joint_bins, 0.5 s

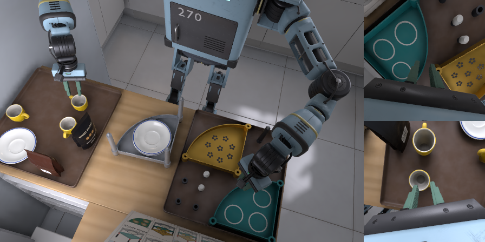R joints 107 67 -120 106 80 -54 14, 458 -381 965, 28 7 -96, 47 -88 8, 30. L joints 82 47 -84 75 83 -74 -15, 548 345 948, 11 -9 -99, -67 -74 -1, 26. Torso joints 520. Base. Camera 912 201 1931, -46 -13 -88, -37 93 5

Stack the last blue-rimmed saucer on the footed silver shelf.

142 139 113 143 67 131 108 42 128 128 128 129 128 128 128 60 128 128 128 128
